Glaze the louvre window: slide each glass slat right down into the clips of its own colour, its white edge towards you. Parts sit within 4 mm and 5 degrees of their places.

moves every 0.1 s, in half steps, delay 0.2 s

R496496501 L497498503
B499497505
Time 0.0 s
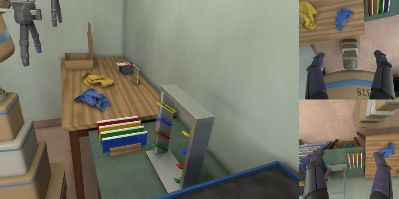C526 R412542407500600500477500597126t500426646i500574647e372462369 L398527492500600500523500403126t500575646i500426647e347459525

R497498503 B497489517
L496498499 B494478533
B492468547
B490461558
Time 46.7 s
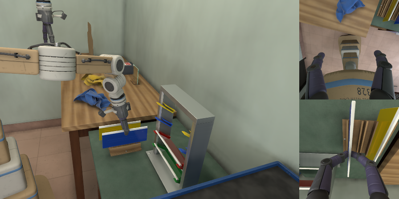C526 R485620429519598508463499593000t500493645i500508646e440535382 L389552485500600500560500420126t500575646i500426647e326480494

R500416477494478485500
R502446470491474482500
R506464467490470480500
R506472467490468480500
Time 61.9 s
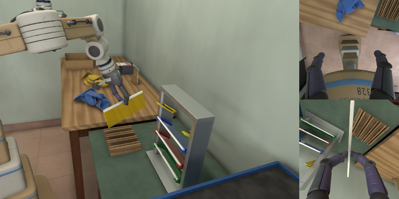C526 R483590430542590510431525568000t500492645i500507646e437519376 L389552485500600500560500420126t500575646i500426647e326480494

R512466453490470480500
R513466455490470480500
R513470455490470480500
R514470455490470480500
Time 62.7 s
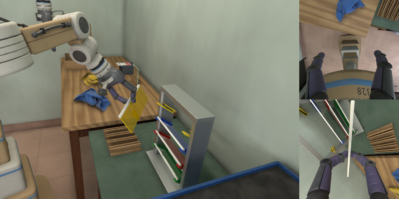C526 R491578410560576525421555526000t500492645i500507646e429525344 L389552485500600500560500420126t500575646i500426647e326480494

R522472459492470479500
R523474456492470479500
R525476456492470477500
R527476455492470477500
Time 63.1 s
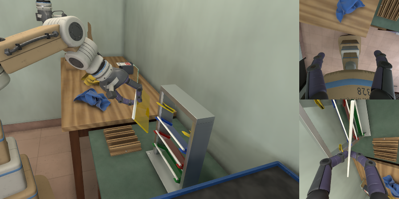C526 R497573401564569534426567505000t500492645i500507646e422531333 L389552485500600500560500420126t500575646i500426647e326480494

R526476458490470480500
R527476462490470480500
R529484469493476483500
R530496479494482487500
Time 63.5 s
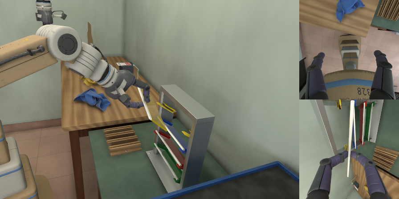C526 R504568392565561545438577485000t500492645i500507646e417537327 L389552485500600500560500420126t500575646i500426647e326480494

R525504493495490491500
R518508503499496496500
hold
R499498502
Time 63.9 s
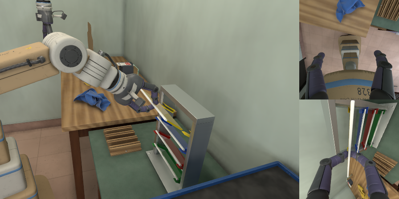C526 R510569390564559549444580477000t500492645i500507646e418537328 L389552485500600500560500420126t500575646i500426647e326480494

hold
hold
hold
hold
hold
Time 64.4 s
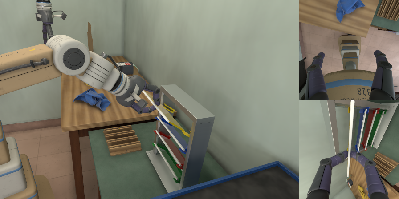C526 R510570390564559549444580478000t500492645i500507646e418536328 L389552485500600500560500420126t500575646i500426647e326480494

hold
hold
R495494504
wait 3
R502502501
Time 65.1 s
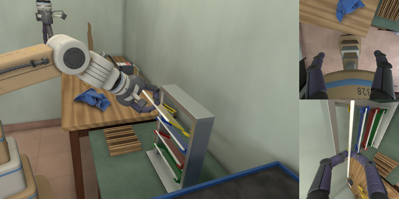C526 R510570390564559549444580478000t500492645i500507646e418536328 L389552485500600500560500420126t500575646i500426647e326480494

R509506504498500499500
R514508505
R514510506
R515510508
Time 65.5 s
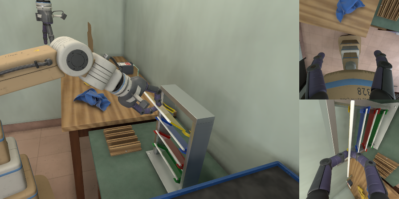C526 R512572391564559549444580477000t500492645i500507646e420536329 L389552485500600500560500420126t500575646i500426647e326480494

R515508508
R517508508
R517512508e513490517
R519518509501500498500e515494519
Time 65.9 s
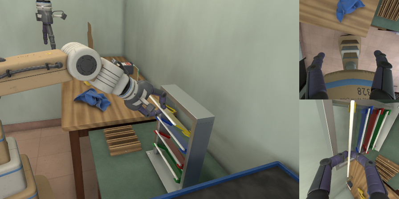C526 R516574393564559549444580477000t500492645i500507646e421535331 L389552485500600500560500420126t500575646i500426647e326480494

R531528514502500493500e519498524
R536534517503500489500
R537532513504502484500
R530526512505502486500
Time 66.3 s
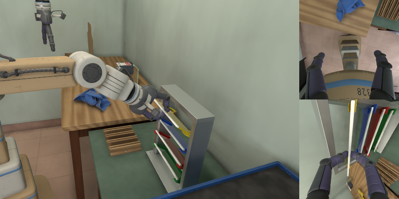C526 R520578395566556550447582478000t500493644i500507646e424534334 L389552485500600500560500420126t500575646i500426647e326481494

R526520512504502491500
R521516509503500495500
R517512508501500496500
R512508505
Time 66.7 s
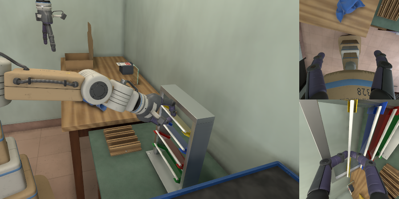C526 R526583397570550551453586481000t500493644i500507646e427536338 L389552485500600500560500420126t500575646i500426647e326481494

R507504504
hold
hold
R502500501
R496496499
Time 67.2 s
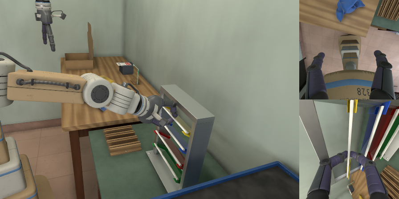C526 R527584397571549551454587481000t500492644i500507645e427536339 L389552484500600500560500420126t500575646i500426647e326481494

R494494500
R491492498
R491490498
R491492498502500499500
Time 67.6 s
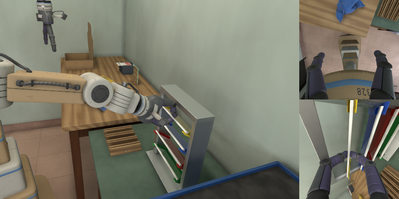C526 R526584397571549551454587480000t500492645i500507646e426536337 L390552485499600500560501420126t500575646i500426647e326481494

hold
hold
R492492500502500493500t500521488i500468480
R491494498503500489500t500507497i500488495
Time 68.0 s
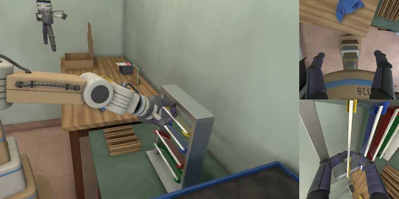C526 R526584397571549551454587481000t500492645i500507646e426536337 L389552485500600500560500420126t500575646i500426647e326480494

R491494498505500488500t500499500i500501500
R493494498504500491500t500497500i500503500
Rt500496499i500504499
R493494498501500498500t500494500i500506499
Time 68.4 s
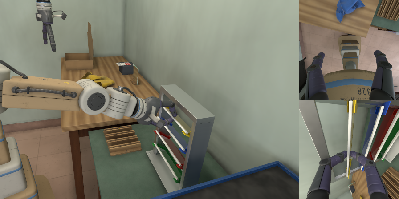C526 R526583396574542552460590483003t500490646i500510647e424538335 L389552485500600500560500420126t500575646i500426647e325480494

R484490496t500496501i500506500
R471484491t500494501i500508501
R452474484t500487501i500514501
R438468478t500488500
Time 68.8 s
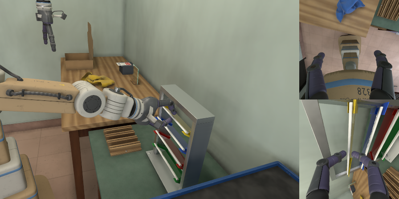C526 R523582395574541553461591484015t500484646i500516646e422539332 L389552485500600500560500420126t500575646i500426647e326480494

R440468479
R450472483
R466480489t500499500
R478486494
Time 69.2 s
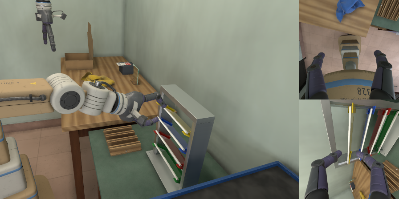C526 R513576391575541552461591484038t500472646i500527647e414541324 L389552485500600500560500420126t500575646i500426647e326480494

R487492497
hold
hold
hold
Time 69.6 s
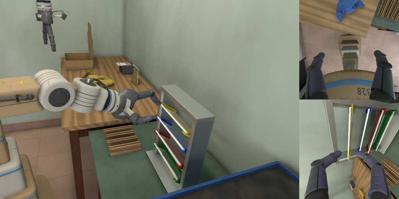C526 R509575390574541553461591484039t500472646i500528647e410543321 L389552485500600500560500420126t500575646i500426647e326481494

hold
hold
hold
hold
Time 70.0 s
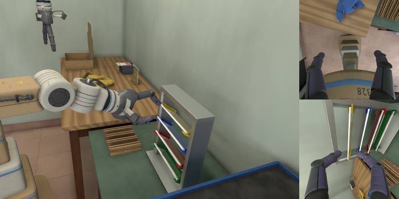C526 R509575390574541553461591484039t500472646i500528647e410543321 L389552485500600500560500420126t500575646i500426647e326481494

hold
hold
hold
